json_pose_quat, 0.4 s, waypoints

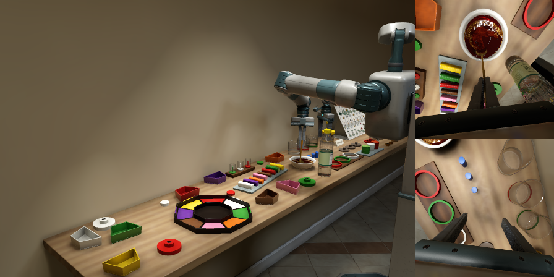R 597 -415 122, 0 0 -100, 86 -51 0, 94. L 528 -18 156, -18 28 -94, -84 -55 0, 6. Base. Camera -574 1843 764, 69 -68 -26, -71 -71 -1
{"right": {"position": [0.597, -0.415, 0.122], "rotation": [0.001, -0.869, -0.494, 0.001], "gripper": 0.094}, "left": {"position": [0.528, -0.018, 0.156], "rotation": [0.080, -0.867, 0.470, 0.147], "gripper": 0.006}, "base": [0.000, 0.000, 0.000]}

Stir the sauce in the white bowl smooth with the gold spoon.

{"right": {"position": [0.597, -0.416, 0.122]}, "left": {"position": [0.511, -0.083, 0.159], "rotation": [0.081, -0.866, 0.469, 0.154], "gripper": 0.000}}
